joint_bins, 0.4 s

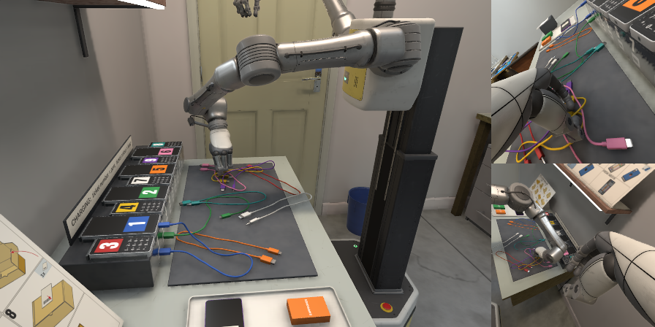R joints -25 136 63 114 142 -55 12, 478 -169 518, -12 12 -99, 72 69 0, 23, tips 15 31 134, 25 70 135, 6 71 135, -11 71 131. L joints 84 30 -104 70 -93 97 -17, 593 171 20, -1 5 -100, 28 -96 -5, 5, tips 17 -35 122, 19 -66 124, 7 -47 80, -11 -44 71. Torso joints 770. Base. Camera 516 1117 487, -1 -91 -41, -100 1 0

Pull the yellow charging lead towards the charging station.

128 128 128 128 128 128 128 57 128 128 128 128 128 128 128 128 128 128 128 128 128 128 128 128 128 128 128 0 129 123 128 129 134 128 128 128 128 128 128 128 128 128 128 128
